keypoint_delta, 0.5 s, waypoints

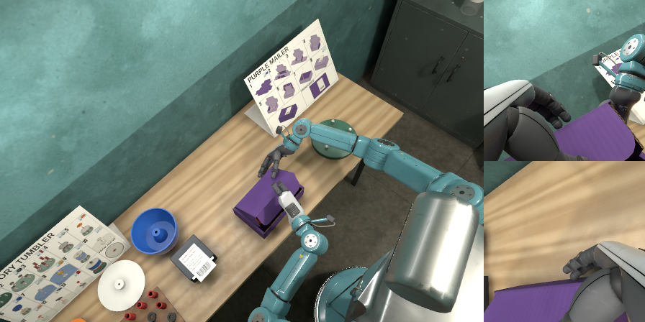R -39 1177 535, -41 20 -89, -45 80 39, 92, tips 15 -7 124, 21 101 125, 5 101 125. L 20 1111 437, -19 72 67, 54 64 -54, 51, tips 16 -14 125, 21 -80 125, 4 -80 125. Base. Camera 2067, -10 89 45, 99 11 0

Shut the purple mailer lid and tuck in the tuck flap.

R500499500497505501501497499t500500500i500500500m500500500 L478531524528516466512532483t499500499i500500500m500500500 B500500500
